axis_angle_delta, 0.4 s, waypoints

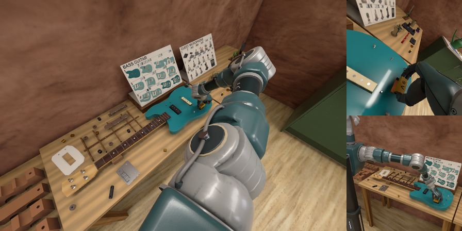R 253 -692 88, 0 0 -100, -26 -97 0, 43, tips 15 17 124, 23 75 125, 7 75 125, -10 43 56, -22 42 50. Base. Head -57 53. Camera 91 -70 769, 33 -51 -80, -84 -54 0

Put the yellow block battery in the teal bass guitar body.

position: 0.3 -0.3 -1.1; rotation: -0.50 -0.87 0.02 1.0; gripper: 2.8; thumb: 0.1 2.0 -0.4; index: -0.1 -1.0 -0.1; middle: -0.1 -1.0 -0.3; ring: -0.1 0.0 0.0; little: 0.0 0.0 0.0
head: 0.1 0.0
